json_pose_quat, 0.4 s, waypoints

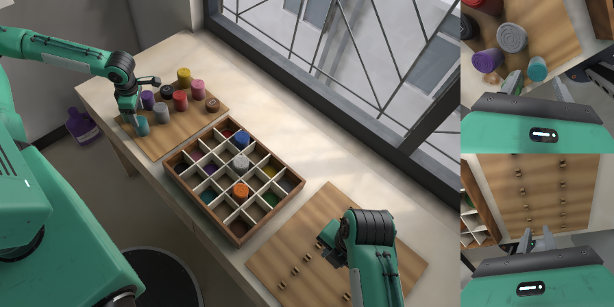R 502 -381 189, 0 0 -100, 1 -100 0, 25. L 433 358 106, 0 -1 -100, -71 -71 1, 69. Base. Camera 191 -337 935, 38 38 -85, 73 -68 2
{"right": {"position": [0.502, -0.381, 0.189], "rotation": [0.000, 1.000, 0.005, -0.001], "gripper": 0.025}, "left": {"position": [0.433, 0.358, 0.106], "rotation": [0.004, 0.923, -0.384, 0.002], "gripper": 0.069}, "base": [0.000, 0.000, 0.000]}

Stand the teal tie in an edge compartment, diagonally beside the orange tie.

{"left": {"position": [0.433, 0.358, 0.074], "rotation": [-0.002, 0.923, -0.384, 0.000], "gripper": 0.060}}
